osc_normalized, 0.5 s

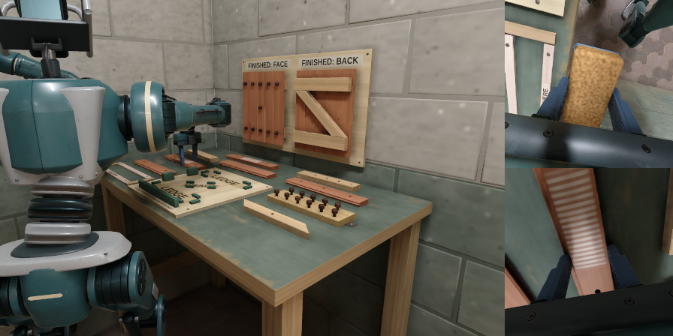R 581 -297 22, 0 0 -100, 46 -89 0, 49. L 329 3 131, 1 1 -100, -50 86 0, 51. Base. Camera -855 -307 361, 95 -18 -26, -19 -98 -1

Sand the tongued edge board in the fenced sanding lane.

[-0.069, 0.144, 0.332, -0.002, 0.001, 0.007, 0.28, 0.000, 0.000, 0.000, 0.000, 0.000, 0.000, 0.25, 0.000, 0.000, 0.000]
